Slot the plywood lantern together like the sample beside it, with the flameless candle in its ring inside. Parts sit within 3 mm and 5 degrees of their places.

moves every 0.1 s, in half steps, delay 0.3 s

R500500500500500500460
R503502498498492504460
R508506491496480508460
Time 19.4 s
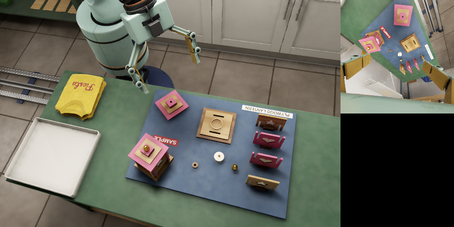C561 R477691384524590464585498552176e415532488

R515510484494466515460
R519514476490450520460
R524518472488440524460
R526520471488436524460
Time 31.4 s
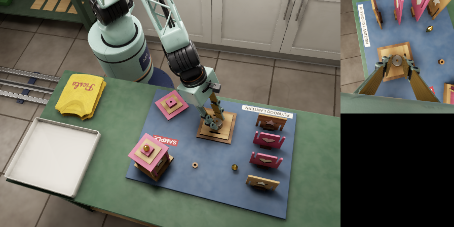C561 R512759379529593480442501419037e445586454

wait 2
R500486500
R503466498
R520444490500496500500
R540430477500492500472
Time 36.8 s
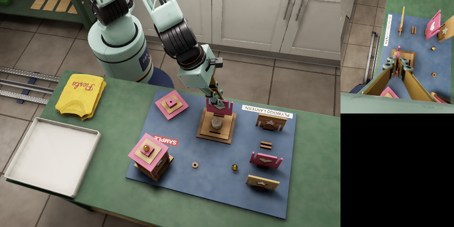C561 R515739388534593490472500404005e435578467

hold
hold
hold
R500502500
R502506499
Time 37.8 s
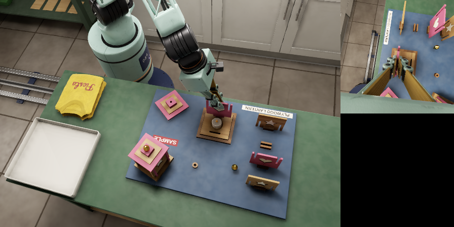C561 R515743388533594491473500404005e437580464

R500514500
R500512500
hold
hold
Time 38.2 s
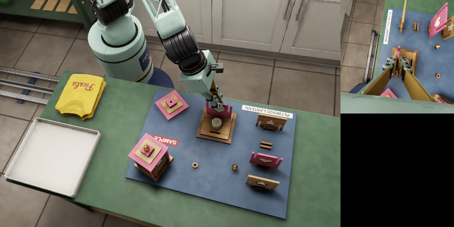C561 R515745388533594490473500404005e438581463

R500500500
hold
hold
hold
R500500500500500500520
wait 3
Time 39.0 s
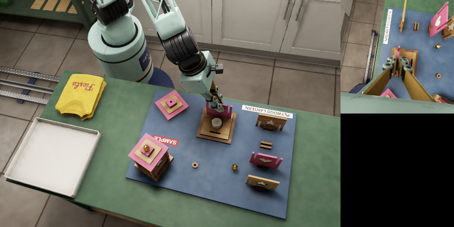C561 R515745388534594490473500404005e438581463

hold
hold
R500492500
R500474500
R502454496
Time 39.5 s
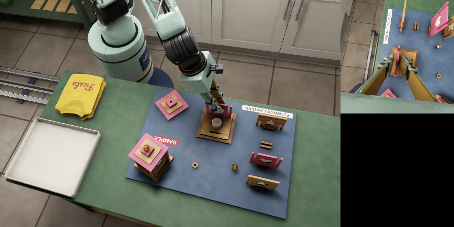C561 R515745388534594490472500404026e438581463

R511440484
R523440468
R541448442
R555462419
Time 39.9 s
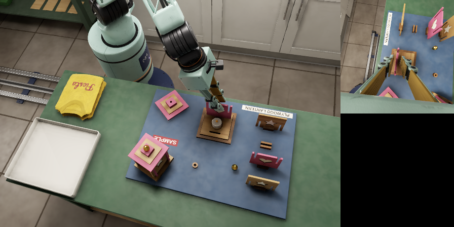C561 R515738387534594490472500404026e436579465

R563476408
R565484406
R567492405
R567500405
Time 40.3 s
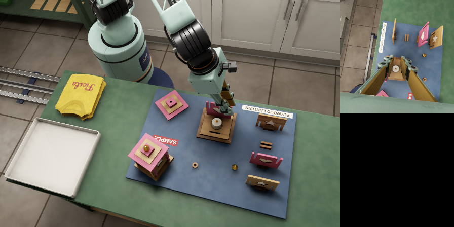C561 R524728374533594491473500404026e438581463

R567508405496500495500
R567516405
R563524410
R555532424
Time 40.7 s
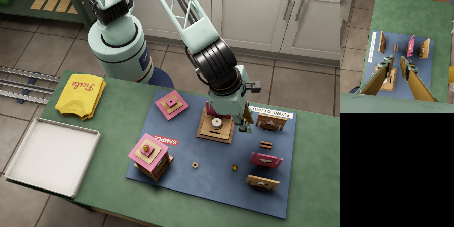C561 R538726355532594492473501404026e448590449

R537540450
R521536472
R509520488
hold
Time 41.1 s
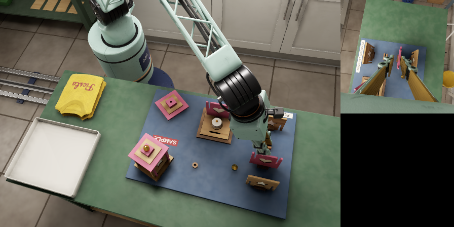C561 R550731337532594492473501404026e458603434

R500500503
hold
hold
R502518499
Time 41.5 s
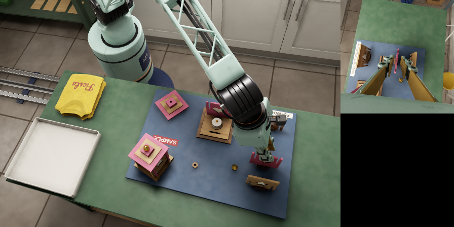C561 R551735335534594491473501404026e461607430

R502536499
R502550499
R502546499
R502534499
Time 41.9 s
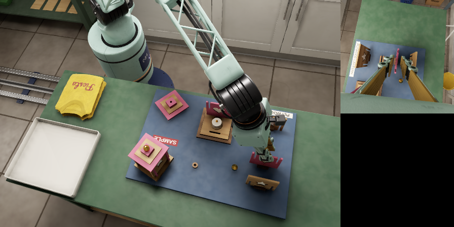C561 R551737335534594490473500404026e461607430

R500522500
hold
R500502500
hold
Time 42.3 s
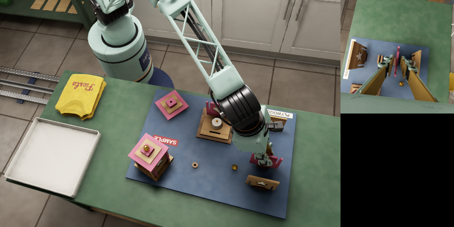C561 R552746335534594491473500404026e463610428

R500500500500500500474
hold
hold
hold
hold
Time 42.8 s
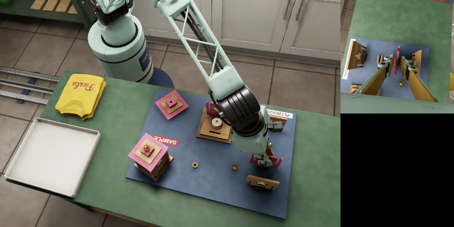C561 R552746335534593490473500404025e463610427

hold
R501498502
R500482500
R497464502
R481456514
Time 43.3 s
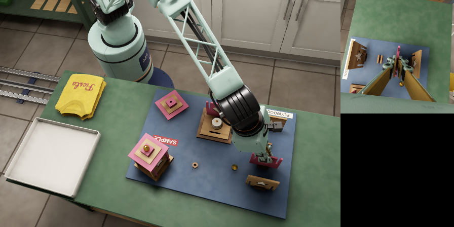C561 R552746335534593490473500404005e463610427

R464460529
R442464549
R426466561
R418472567
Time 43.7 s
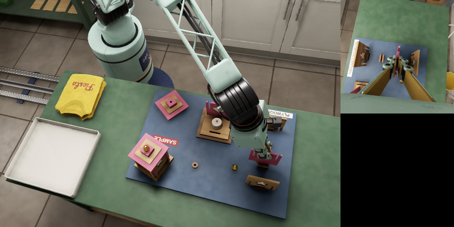C561 R549740337534593490473500404005e461607430

R418480567
R419486568
R417492569
R416502568
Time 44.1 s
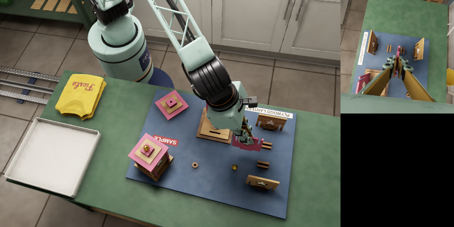C561 R534733350536593488472499404005e449594442

R422514563
R442530549
R463540530
R482542513
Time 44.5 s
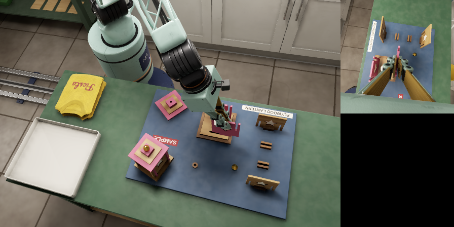C561 R516732364536593489472499404005e438585454

R495534504
R500518500
hold
hold
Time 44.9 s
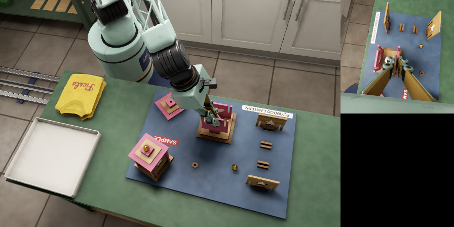C561 R509740370535593490473500404005e435583456

R500500500
hold
hold
hold
R500504500
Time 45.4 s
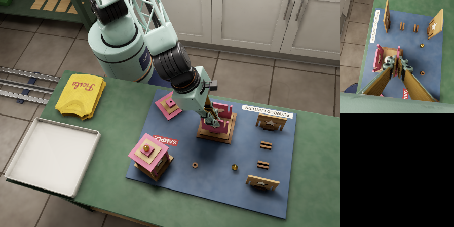C561 R509741370534593490473500404005e436584454

R502508499
R503512500
R501512502
R500512500
R500512500
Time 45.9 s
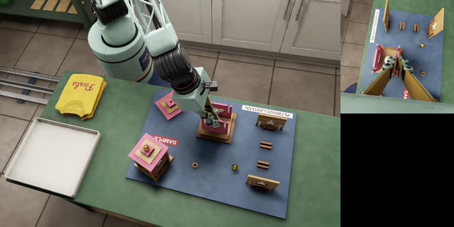C561 R510742370534593490473500404005e436584454

R500512500
R500512500
hold
R500500500
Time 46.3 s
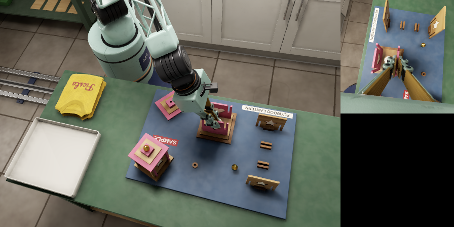C561 R510745370534593490473500404005e437585453

hold
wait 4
R500500500500500500520
hold
hold
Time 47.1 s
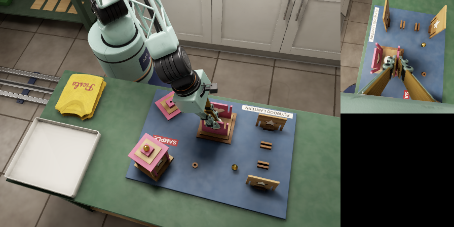C561 R509745370534593490473500404005e437585452

hold
hold
R500484500
R502462499
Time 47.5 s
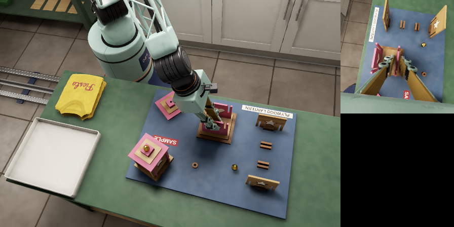C561 R510745370534593490473500404026e437585452

R504444492
R511442482
R530450457501500502500
R547464432
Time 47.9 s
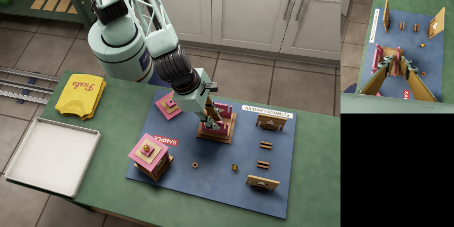C561 R510742370534593490473500404026e436584454

R560482413501500502500
R562490406
R565500404498500501500
R564508405
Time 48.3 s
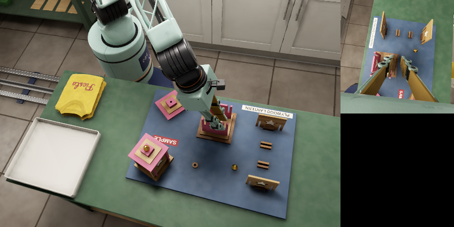C561 R515731361533594491473500404026e437585453

R565512406
R565516406498502497500
R565522409
R561528412496500498500
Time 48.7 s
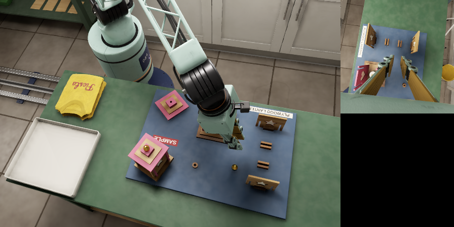C561 R528730342531595492473501404026e447596438

R550530430496500498500
R536530451
R518520474
R507510490
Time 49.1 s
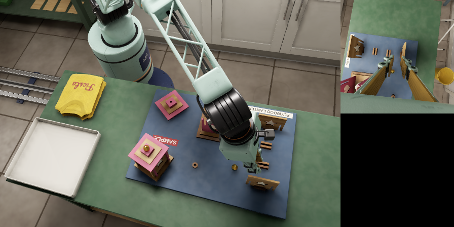C561 R541733323530595493473501404026e458612423

hold
hold
R502518499
R503534500
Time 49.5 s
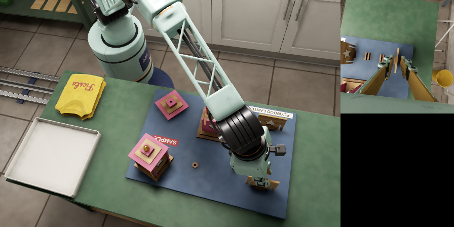C561 R546738316530595493473501404026e462619417

R503548500
R503546500497500500500
R502536499
R500522500499500498474
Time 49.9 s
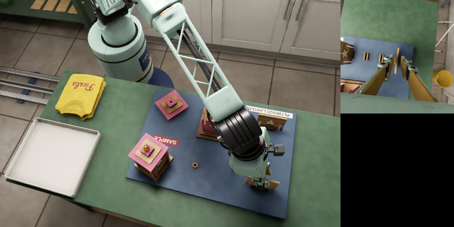C561 R546741316531595492473500404026e462619417

hold
R499502498500500500500
hold
hold
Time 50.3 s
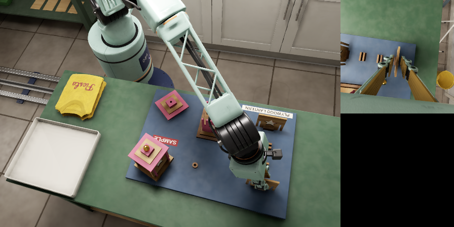C561 R547749316531595491473500404026e463621415

hold
R500496500
R500478500
R498454504500504500500
R493426520500514500500
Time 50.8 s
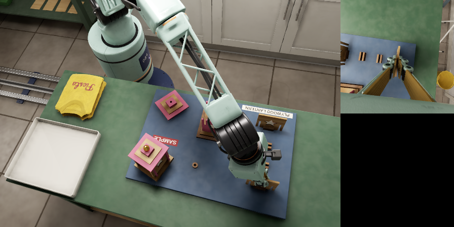C561 R546749316531595491473500404005e463621415

R486410541501528502500
R478412557501540502500
R472428566501548502500
R473448570501552502500
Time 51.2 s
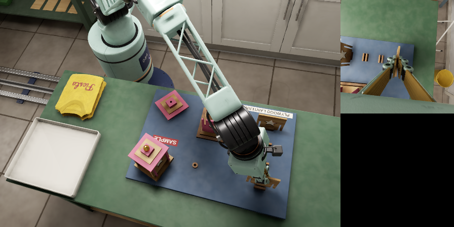C561 R546741317531594489469500405005e461616419

R473454570502550503500
R475464566504548505500
R475470564504546505500
R475474564502546503500
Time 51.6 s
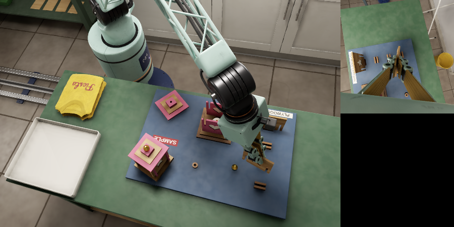C561 R540725330527594479439500421005e455600437

R474478562504546502500
R475480564504548502500
R475484564502548503500
R475486566502548503500
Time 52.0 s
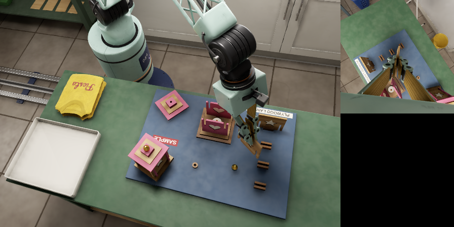C561 R535718344518594472415500447005e452590452

R475488566502550503500
R473494570504552502500
R473500570504552502500
R475510564504548502500
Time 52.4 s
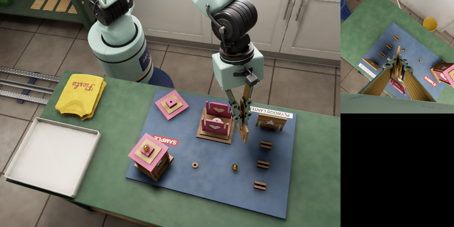C561 R530714358508594467402501479005e450584464

R480522553504540502500
R487528532502526503500
R494528515502512503500
R500518503
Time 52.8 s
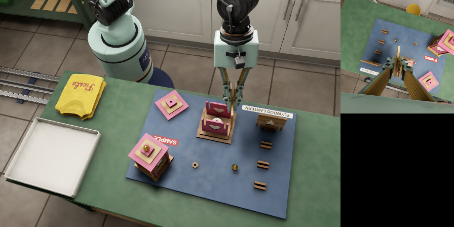C561 R524713372497594467401502516005e449581472

hold
R500500500502500499500
hold
hold
